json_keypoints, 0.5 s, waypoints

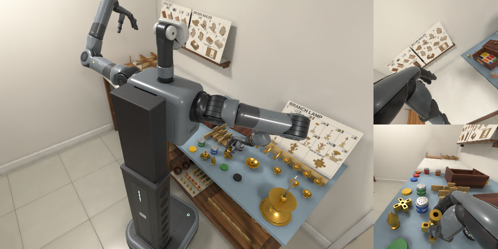R 348 -245 58, -40 30 -86, 60 80 0, 17, tips 16 28 124, 25 61 125, 6 62 124, -13 42 58. L 400 548 586, 0 0 -100, -98 20 0, 96, tips 17 13 122, 29 -106 123, 6 -107 125, -18 -107 121. Base. Camera -556 -464 966, 67 39 -63, 54 -84 5
{"right": {"points": [396.5, -281.2, 161.4, 336.9, -260.2, 57.7, 359.2, -230.3, 57.6], "thumb": [16.0, 27.8, 123.7], "index": [24.8, 61.4, 124.9], "middle": [5.6, 61.9, 124.4], "ring": [-13.4, 41.6, 58.1]}, "left": {"points": [399.6, 547.7, 706.0, 343.2, 559.1, 585.8, 456.9, 536.1, 586.3], "thumb": [16.9, 12.7, 121.9], "index": [29.1, -106.0, 123.5], "middle": [5.6, -106.9, 124.6], "ring": [-18.0, -107.0, 121.0]}, "base": [0.0, 0.0, 0.000]}

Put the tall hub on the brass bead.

{"right": {"points": [446.9, -266.8, 222.4, 388.2, -248.3, 118.8, 398.4, -229.0, 118.8], "thumb": [20.7, 61.4, 110.2], "index": [23.8, 43.3, 117.9], "middle": [5.6, 46.4, 117.0], "ring": [-13.4, 42.2, 56.9]}, "left": {"points": [398.3, 548.4, 706.0, 342.2, 559.7, 585.7, 455.9, 536.7, 586.4]}}
